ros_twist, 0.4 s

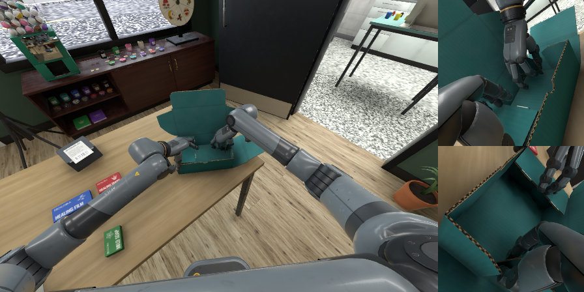R 620 -92 29, 14 -18 -97, 5 98 -18, 21, tips 28 45 120, 25 59 122, 6 106 126, -15 75 121. L 541 89 80, 14 -11 -98, -77 61 -18, 96, tips 17 14 122, 29 -106 124, 6 -109 124, -18 -107 121. Base. Head -6 50. Camera 123 -7 642, 64 -6 -77, -10 -100 0

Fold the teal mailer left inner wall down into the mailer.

right_twist: {linear: {x: 0.000, y: 0.000, z: 0.000}, angular: {x: 0.00, y: 0.00, z: 0.00}}
right_gripper: {position: 0.006}
right_thumb: {thumb_x: 0.000, thumb_y: 0.000, thumb_z: 0.000}
right_index: {index_x: 0.000, index_y: 0.000, index_z: 0.000}
right_middle: {middle_x: 0.000, middle_y: 0.000, middle_z: 0.000}
right_ring: {ring_x: 0.000, ring_y: 0.000, ring_z: 0.000}
left_twist: {linear: {x: 0.012, y: 0.030, z: -0.004}, angular: {x: 0.01, y: 0.01, z: -0.43}}
left_gripper: {position: 0.096}
left_thumb: {thumb_x: 0.000, thumb_y: 0.000, thumb_z: 0.000}
left_index: {index_x: 0.000, index_y: 0.000, index_z: 0.000}
left_middle: {middle_x: 0.000, middle_y: 0.003, middle_z: -0.001}
left_ring: {ring_x: 0.000, ring_y: 0.000, ring_z: 0.000}
cmd_vel: {linear: {x: 0.000, y: 0.000}, angular: {z: 0.000}}
head: {pan: 0.00, tilt: 0.00}
